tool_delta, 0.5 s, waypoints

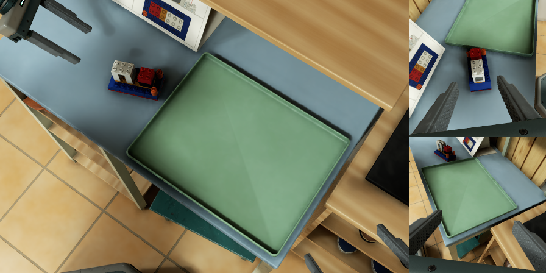R 231 896 122, -28 65 71, 93 0 36, 128. L -297 985 586, 67 72 -16, -24 0 -97, 70. Camera 1140, -2 94 35, 100 2 0

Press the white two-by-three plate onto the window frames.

R500500500 L489500484500502500500
